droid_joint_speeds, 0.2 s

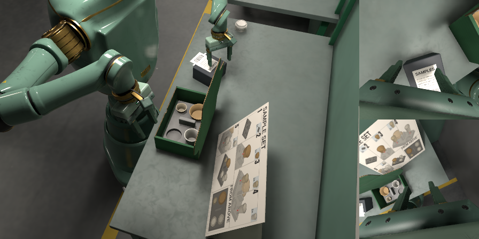R joints 131 71 -108 130 125 -102 90, 398 -298 397, 34 1 -94, 1 -100 0, 48. L joints 67 75 -97 130 75 -70 48, 330 290 116, 17 -12 -98, -57 -82 0, 83. Torso joints 404. Base. Camera 753 -651 1155, -32 46 -83, 84 55 -2

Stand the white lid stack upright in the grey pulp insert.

[0.00, 0.00, 0.00, 0.00, 0.00, 0.00, 0.00, 0.56, -0.03, 0.52, 0.06, -0.44, 0.53, 0.47, -1.65, 0.24, 0.000, 0.000, 0.000, 0.00]
